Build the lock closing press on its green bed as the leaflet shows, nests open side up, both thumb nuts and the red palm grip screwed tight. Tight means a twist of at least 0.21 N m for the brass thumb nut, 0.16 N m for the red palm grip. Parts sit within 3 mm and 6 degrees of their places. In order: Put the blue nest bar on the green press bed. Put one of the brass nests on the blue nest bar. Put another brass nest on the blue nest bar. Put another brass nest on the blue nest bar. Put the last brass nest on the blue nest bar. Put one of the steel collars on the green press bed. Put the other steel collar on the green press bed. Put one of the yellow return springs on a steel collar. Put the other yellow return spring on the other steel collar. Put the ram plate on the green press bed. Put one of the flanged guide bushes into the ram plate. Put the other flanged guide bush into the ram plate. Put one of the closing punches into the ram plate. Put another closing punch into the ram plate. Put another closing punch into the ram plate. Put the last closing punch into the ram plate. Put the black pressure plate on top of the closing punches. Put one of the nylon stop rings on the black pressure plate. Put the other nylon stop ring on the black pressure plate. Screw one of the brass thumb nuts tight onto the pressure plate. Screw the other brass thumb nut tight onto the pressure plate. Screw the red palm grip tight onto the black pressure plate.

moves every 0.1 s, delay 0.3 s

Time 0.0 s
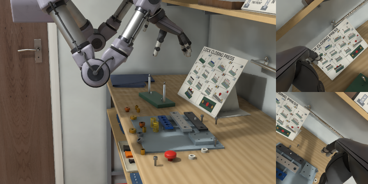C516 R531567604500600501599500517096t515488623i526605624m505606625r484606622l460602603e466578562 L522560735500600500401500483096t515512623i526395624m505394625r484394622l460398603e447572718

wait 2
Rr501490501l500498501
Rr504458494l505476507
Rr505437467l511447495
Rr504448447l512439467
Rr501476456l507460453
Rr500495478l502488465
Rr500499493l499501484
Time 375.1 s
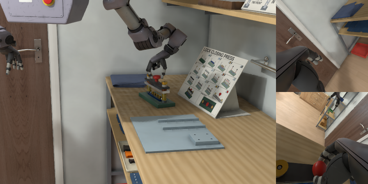C516 R524620733501600500400501510034t515522624i523571625m505571625r488543556l472540551e508563667 L347610713500600500479500402096t515512623i526395624m505394625r484394622l460398603e309568615

R501500500
hold
hold
hold
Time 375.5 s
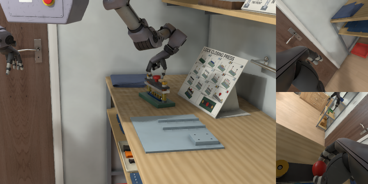C516 R524620733501600500400501510034t515522624i523571625m505571625r488543556l472540551e508563667 L347610713500600500479500402096t515512623i526395624m505394625r484394622l460398603e309568615

hold
R502501501
R503502502500504500500
R503502502500521500500
R502502501501540499500
R502503501501551499500t498514497i500491498
R502503501501552500500
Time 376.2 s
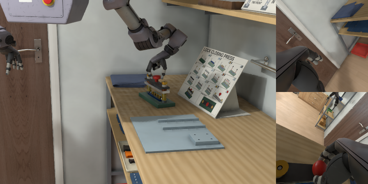C516 R525620733500600500401500515034t516523624i523572625m505572625r488543556l472540551e508563667 L347610713500600500479500402096t515512623i526395624m505394625r484394622l460398603e309568615

R502502501501552500500
R502502501501553499500
R502503501501553499500
R502503501501552499500
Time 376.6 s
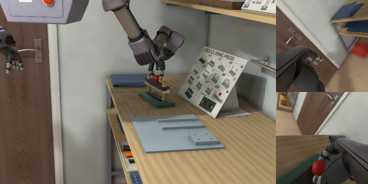C516 R525620733500600499435501576034t516523625i523572625m505571625r488543556l472540551e509575647 L347610713500600500479500402096t515512623i526395624m505394625r484394622l460398603e308568615

R503502501501551499500t499517496i500493499
R503502501500553499500
R503502500500553499500
R503502500500552498500
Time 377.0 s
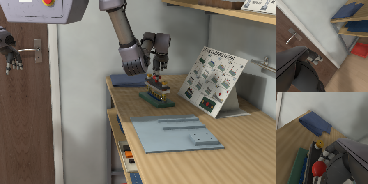C516 R524620734500600500505500600034t515521625i523570625m505570625r488543556l472540551e498584636 L347610713500600500479500402096t515512623i526395624m505394625r484394622l460398603e309568615

R502502500500553498500
R502502500500552499500
R502502500499551499500i500496499m500493498
R502502500499552498500
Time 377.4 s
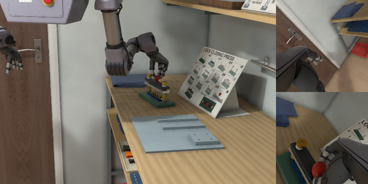C516 R525620734499600500573500568034t514520625i522569625m505569625r488543556l472540551e480586641 L347610714500600500479500402096t515512623i526395624m505394625r484394622l460398603e309569615

R502502499499552498500
R501502499500551499500
R501502500500551499500t504518496
R501502500499548499500
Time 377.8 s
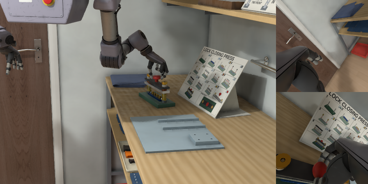C516 R525620734500600501600500499034t512520624i522569625m505570625r488543556l472540551e473581655 L347610714500600500479500402096t515512623i526395624m505394625r484394622l460398603e309569615

R501501499499531500500t506518496
R501501499499512500500
hold
hold
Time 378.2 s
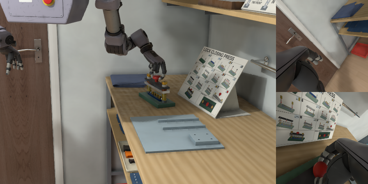C516 R525620734500600500576500435034t511521624i523570625m505571625r488543556l472540551e477569672 L347610714500600500479500402096t515512623i526395624m505394625r484394622l460398603e309569615

R501501501t503513498m500493498
R501500501500498500500t501504500i500498500m500497500
R501500501500495500500t500499500i500501500m500501500
R501500501500490500500
R501501501501473500500i500501500m500501500
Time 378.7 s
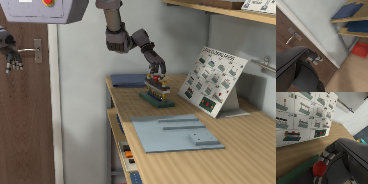C516 R525620734500600500573500432034t513521624i523570625m505571625r488543556l472540551e478566675 L347610713500600500479500402096t515512623i526395624m505394625r484394622l460398603e309568615

R500501500501455500500t500499500i500501500m500501500
R498501498500447500500t500497500i500503500m500503500
R499501498500444500500t500496500i500504500m500504500
R501500499500444500500
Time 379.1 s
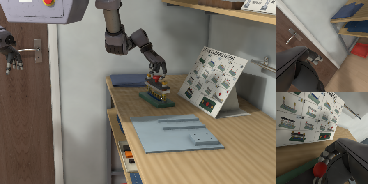C516 R525620735500600500586500449037t513519624i523571625m505573625r488543556l472540551e476571670 L348610714500600500479500402096t515512623i526395624m505394625r484394622l460398603e309568615

R501500499501445500500t501499500i500502500r500498504l500499504
R500500499501445500500i500502500r500499505l501498505
R500500499501444500500t501501500r500499505l501498506
R501499499501444501500r500499506l500499504
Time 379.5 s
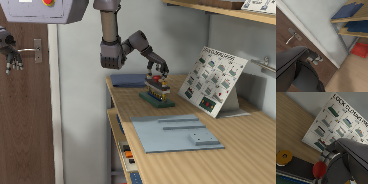C516 R525620734500600499597501526045t513516624i523575625m505576626r488543556l472540551e473583652 L347610713500600500479500402096t515512623i526395624m505394625r484394622l460398603e308568616

R501499500501444501500r500499505l500500503
R501499500501443501500r500499504l500500502
R500499500500443501500
R500498500500445502500r500500501
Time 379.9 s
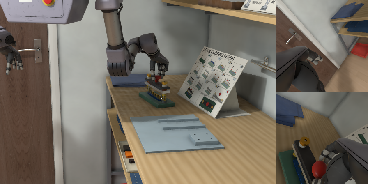C516 R525621734501600499548500588045t514516624i523577625m505577626r489541562l473538557e484587638 L347610713500600500479500402096t515512623i526395624m505394625r484394622l460398603e308568616

R501499500500444502500
R502499500500445502500
R501498500500444502500t501502500i500499500m500498500
R501498500500444502500t501505500i500496500m500495500
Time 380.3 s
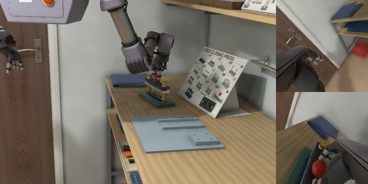C516 R525621734502600499468501595045t514516624i523577625m505577626r489540566l473538559e503581638 L347610713500600500479500402096t515512623i526395624m505394625r484394622l460398603e308568615

R500498501499448501500i500501500m500495500
R500498500499465501500t500504500m500499500
R500498499499485501500t500504500i500501500
R500500498499498500500
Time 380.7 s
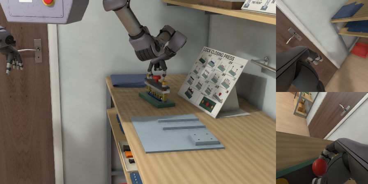C516 R525621734501600501409501541043t515518624i523577625m505575626r489540566l473538559e510570656 L347610714500600500479500402096t515512623i526395624m505394625r484394622l460398603e309569615

R499500499499506500500t500504500
R500501499499524500500t500504500
R500501499500541500500t500502499i500499500m500498499
R499501498500549500500t501506499i500496500m500495499r500500498l500500499
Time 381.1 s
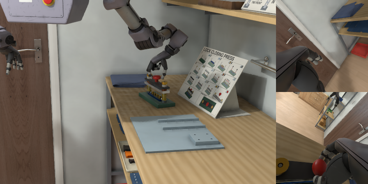C516 R525620734500600501401500511038t515523624i523578625m505575626r489540566l473538559e508562667 L347610714500600500479500402096t515512623i526395624m505394625r484394622l460398603e309569615

R498501499501551500500t501510497i500494499m500492498r500500497l500500497
R499500500501552500500t502515496i499493499m500491497
R498500500501551500500t502516496m500492498r500500497
R498500501501552500500t502516496i499493499m500492498r500500497l500500498
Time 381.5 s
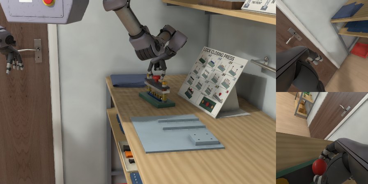C516 R525620733501600499418501557037t514524624i523577625m505575625r489540566l473538559e510572651 L347610713500600500479500402096t515512623i526395624m505394625r484394622l460398603e308568616

R498500502501552500500l500500498
R499500502501552499500t502517496r500500497l500500498
R499500503501551499500t502517496l500501498
R499500503501551499500
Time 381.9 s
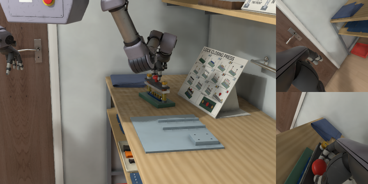C516 R525620733500600499470501595034t514525624i523575625m505573625r489540562l473538556e502582636 L348610713500600500479500402096t515512623i526395624m505394625r484394622l460398603e309568615

R500500503500551499500t503517496i500495499r500501498l500501498
R500500504500551498500
R501500504500552498500
R501500504500551498500i500496500m500495499r500501499l500501499
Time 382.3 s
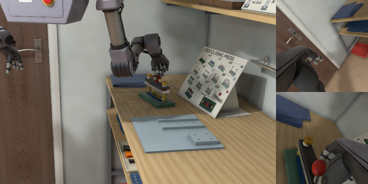C516 R525621733499600500553501585034t514524624i523574625m505572625r489540559l473538553e483587638 L347610713500600500479500402096t515512623i526395624m505394625r484394622l460398603e309569615

R502499504500551498500
R502499504500552498500
R503500503500551499500
R503499503500552499500t506518496m500494498r500501499l500501499
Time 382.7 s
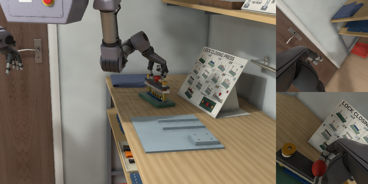C516 R524621733499600500596501527034t513523624i523573625m505571625r488541557l473539552e473583650 L347610713500600500479500402096t515512623i526395624m505394625r484394622l460398603e309569615

R503499503500548499500
R504499502500531499500t507519496
R504499502499512499500
hold
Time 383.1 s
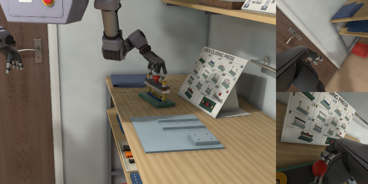C516 R524621734499600500589501454034t512523624i523573625m505572625r488542556l472540551e475573668 L347610713500600500479500402096t515512623i526395624m505394625r484394622l460398603e309569615

hold
R504499501t505513497i500496499m500495498
R503499501501498499500t502505500i500499500m500498500
R503499501501495499500t500499500i500501500m500501500
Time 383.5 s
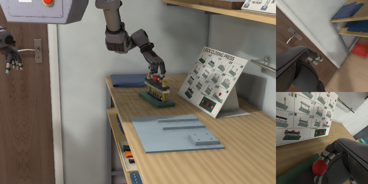C516 R524621734500600500573500432034t513524624i523574625m505572625r488543556l472541550e477566675 L347610713500600500479500402096t515512623i526395624m505394625r484394622l460398603e309568615

R503499501500490499500
R502500501500473500500i500501500m500501500
R500500501500454500500t501501500i500502500m500501500
R499501498500446500500t501498500i500504500m500503500
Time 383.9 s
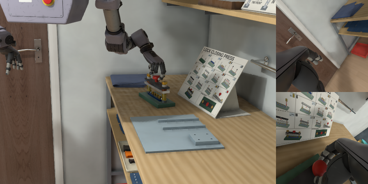C516 R524621734500600500575500434036t512522624i523574625m505573626r488543556l472541550e477568674 L347610713500600500479500402096t515512623i526395624m505394625r484394622l460398603e309568615

R500501498500444500500t500497500m500504500
R501500499501444500500i500501500m500503500
R501500500501445500500i500499500m500501500
R500500499501444500500
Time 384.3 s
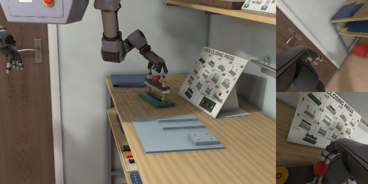C516 R524621734499600500599500485040t513520624i523577625m505575625r488543556l472541550e473578661 L347610714500600500479500402096t515512623i526395624m505394625r484394622l460398603e308568616

R501500500501444500500t501499500r500498504l500498503
R501499500501445500500r500499505l500499504
R501499500501443501500r500499505l500499504
R500499500500444501500t501499500r500499505l500499505
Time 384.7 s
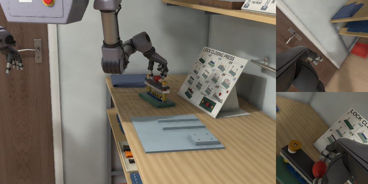C516 R524621734500600499578500562044t513518624i523577625m505578626r488543556l472541550e476586643 L347610714500600500479500402096t515512623i526395624m505394625r484394622l460398603e308568616

R500499500500444501500r500499505
R500499500500444502500r500499504l500499504
R502499500500444502500
R502499500500443502500
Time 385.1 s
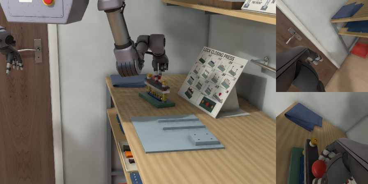C516 R525621733502600499509501600045t514517624i523577625m505577626r488541561l473539555e494585636 L347610713500600500479500402096t515512623i526395624m505394625r484394622l460398603e308568615

R501498501500443502500t500502500i500498500m500498500r500500501
R501498501500444502500t500505500i500495500m500495500
R500499501500448502500i500499500m500495500
R500498500499466501500t500505500i500501500m500494500
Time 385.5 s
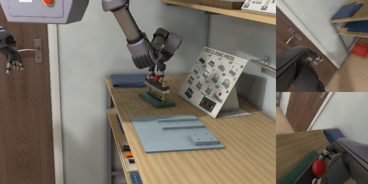C516 R525621733502600500433502574046t515517624i523577625m505577626r489540565l473538559e508576645 L347610713500600500479500402096t515512623i526395624m505394625r484394622l460398603e309568615

R500498499499484500500t500504500i500501500m500500499
R500499498499497500500t500504500m500501499
R500500499499506500500t500504500
R500501500499524500500t501502500i500498500m500497500
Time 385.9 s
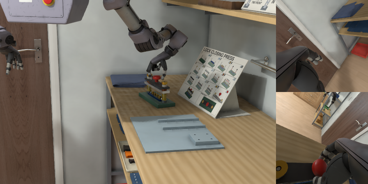C516 R525621734500600501401500514039t515521624i523577625m505573626r489540566l473538559e508563666 L347610714500600500479500402096t515512623i526395624m505394625r484394622l460398603e309569615

R499501500500541500500t501505499i500496500m500494499r500500498l500500499
R499501498500549500500t501507498i500495499r500500497l500500497
R498500498501552500500t501510497i500495499m500495498
R498500499501552500500t502511497m500495498r500500497
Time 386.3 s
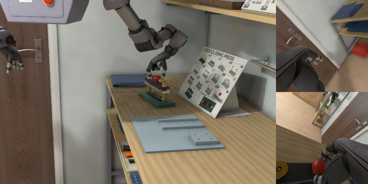C516 R525621734501600500403501526037t514524625i523577626m505575625r489540566l473538559e509566662 L347610714500600500479500402096t515512623i526395624m505394625r484394622l460398603e309568615

R498500500501551500500t502513497i500495499m500494498r500500497l500500498
R498500501501552500500t503514497i500494500m500493499l500500498
R498500501501552500500t503516496i500493499m500493498r500500497l500500498
R498500502501551500500l500501498
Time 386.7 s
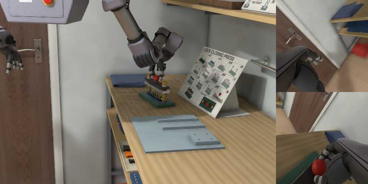C516 R525621733501600499445501583035t513524624i523575625m505573625r489540563l473538556e507578642 L347610713500600500479500402096t515512623i526395624m505394625r484394622l460398603e308568616

R498500502501552499500t503517496r500501497l500501498
R498499503501551499500t503516496i500495499m500494499r500501497l500501498
R499499503501551499500l500501498
R499499504500552499500
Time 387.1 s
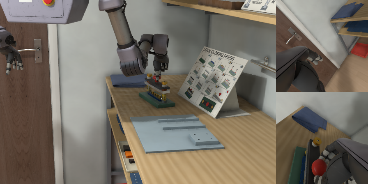C516 R525621733499600499517501598034t514524624i523574625m505572624r489540559l473538554e493585635 L347610713500600500479500402096t515512623i526395624m505394625r484394622l460398603e309569615

R499499504500551498500r500501499l500501499
R500499504500551498500
R500499504500551499500
R501499504500551499500
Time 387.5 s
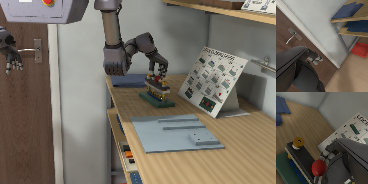C516 R525621733499600500580501560034t513523624i523574625m505571625r488541557l472540551e477586643 L347610713500600500479500402096t515512623i526395624m505394625r484394622l460398603e309569615

R502499504500552499500t505518496r500501500
R502499504500551499500
R503498503500547499500t507517496
R503498502500530499500
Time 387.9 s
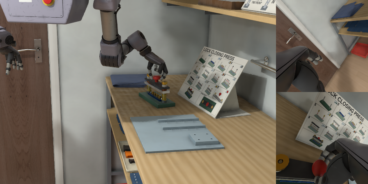C516 R524621733499600500599501489034t512523624i523574625m505571625r488542556l472540551e473579659 L347610713500600500479500402096t515512623i526395624m505394625r484394622l460398603e309569615

R503498502500511499500
hold
R504498502500501499500
hold
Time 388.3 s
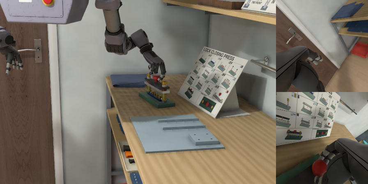C516 R524621734500600500574501433034t513524624i523574625m505572625r488543556l472540551e477568674 L347610714500600500479500402096t515512623i526395624m505394625r484394622l460398603e309569615

hold
R503498502500499500500t504513497i500496499m500495498
R503498502500498500500t501505500i500499500m500498500
R503498502501495499500t500499500i500501500m500501500
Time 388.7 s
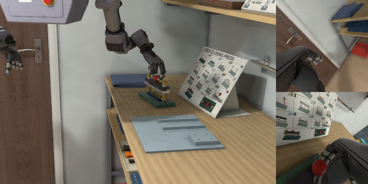C516 R524621733500600500573500432034t514524624i523574625m505572625r488543556l472540551e477567675 L347610713500600500479500402096t515512623i526395624m505394625r484394622l460398603e309568615

R503498502501490499500
R502499501500472500500t501500500i500501500m500501500
R500500501500455500500t501500500i500502500m500501500
R499501498500447500500t500498500i500503500m500503500
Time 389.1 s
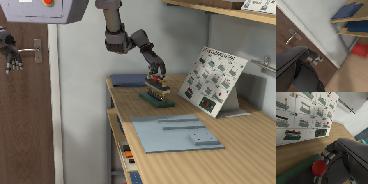C516 R524621734500600500575500434036t513522624i523575625m505572626r488543556l472540551e477568674 L347610713500600500479500402096t515512623i526395624m505394625r484394622l460398603e309568615

R500501498500444500500t500498499
R501501499500444500500i500501500m500503500
R500500500501444500500t500498500i500499500r500499502l500499502
R500500500501445500500i500498500
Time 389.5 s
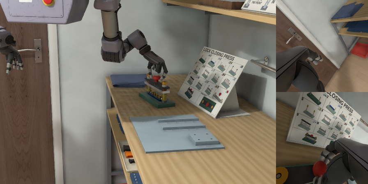C516 R524621734500600500599500485040t514520624i523577625m505575626r488543556l472540551e473578661 L347610713500600500479500402096t515512623i526395624m505394625r484394622l460398603e309568616

R501500500501443500500t500498501r500498504l500499504
R501500500501445501500t501499500i500500501r500499505l500499504
R500499500501445501500i500501500r500499505l500499504
R500499500501444501500i500501500r500499505l500499504
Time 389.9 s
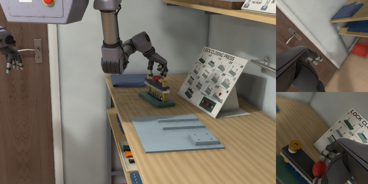C516 R524621734500600499578500562044t514518624i523577625m505577626r488542557l472539552e476586644 L347610714500600500479500402096t515512623i526395624m505394625r484394622l460398603e308568616

R501500499500444502500r500499504
R501500500500445502500
R501499501500445502500
R501499500500444502500l500500501
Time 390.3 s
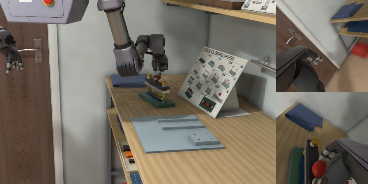C516 R524621734502600500508500600045t515517624i523577625m505577626r489541563l473538557e494585636 L347610713500600500479500402096t515512623i526395624m505394625r484394622l460398603e308568615

R502498500500444502500t500501500i500499500m500498499
R502498501500443502500t500504500i500496500m500495499
R500498502500448501500i500500501m500495500
R499498500499466501500t500504500i500501500m500496500
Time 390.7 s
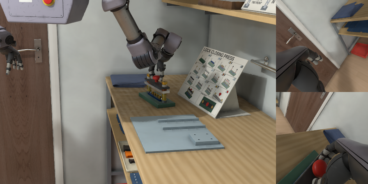C516 R525621733502600500433501575045t515517624i523577625m505577626r489540566l473538559e508576645 L347610713500600500479500402096t515512623i526395624m505394625r484394622l460398603e309568615

R499499499499485501500t500503501i500501500m500502501
R500500498499498500500t500503500m500502500
R500500499499506500500t500504500
R500501500499524500500t500505500
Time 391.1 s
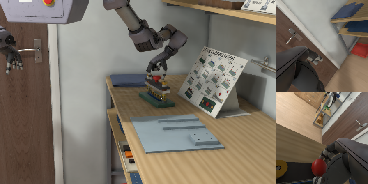C516 R525621734500600501401500514040t515520624i523577626m505573625r489540566l473538560e508563666 L347610714500600500479500402096t515512623i526395624m505394625r484394622l460398603e309569615

R500501500500541500500t501500500i500499500m500499500
R499501498500549500500t501506498i500496499m500496499r500500499l500500499
R497500499501552500500t502512497i499493499m500493498r500500497l500500497
R498499500501552500500t501517496i499492499m500491498
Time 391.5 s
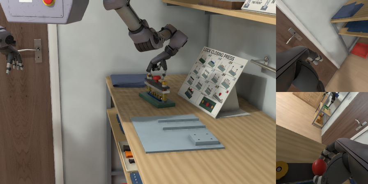C516 R525621734501600500403501526038t515523624i523578626m505575625r489540566l473538560e509566663 L347610714500600500479500402096t515512623i526395624m505394625r484394622l460398603e309568615

R498499500501552500500m500493498r500500497
R498500501501551500500t502517496i499493499m500493498r500500497l500500498
R498500502502551499500l500500498
R498499503501551499500t503517496r500500497l500500498
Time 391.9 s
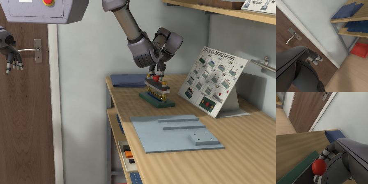C516 R525621733501600499446501584035t514525624i523576625m505573625r489540563l473538557e507578642 L347610713500600500479500402096t515512623i526395624m505394625r484394622l460398603e308568616

R498499503501552499500r500501497l500500498
R499499503501552499500
R499499503501551499500r500501498l500501498
R500499504500551499500
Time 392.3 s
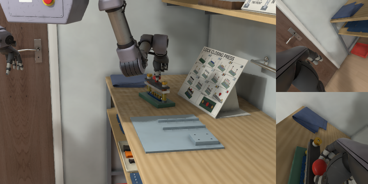C516 R525621733500600499516501599034t514524624i523575625m505573625r489540560l473538555e493585635 L347610713500600500479500402096t515512623i526395624m505394625r484394622l460398603e309569615

R500499504500552498500t504517496r500501498l500501498
R500498504500553498500
R501498503500552498500
R502498503500551499500r500501500l500501499
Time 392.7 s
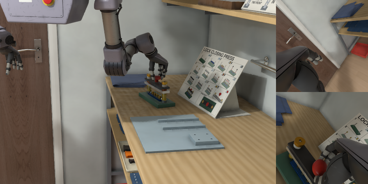C516 R524621733499600500579501561034t513524624i523574625m505572625r488541557l473539553e477586643 L347610713500600500479500402096t515512623i526395624m505394625r484394622l460398603e309569615

R502498503500551499500
R502498503500551498500
R502498502499548498500
R503497502499531499500t505518495
